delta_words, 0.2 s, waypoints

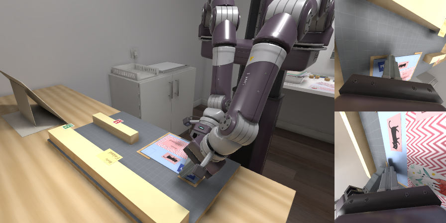R 77 394 474, -46 66 -59, 40 75 53, 0. L 58 394 441, -44 84 31, -64 -54 55, 0. Base. Camera 438, 1 42 91, 100 -2 0

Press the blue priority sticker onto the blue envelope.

R down 1 tipaway 0 open 8 L right 2 down 11 away 3 ccw 1 B500500500
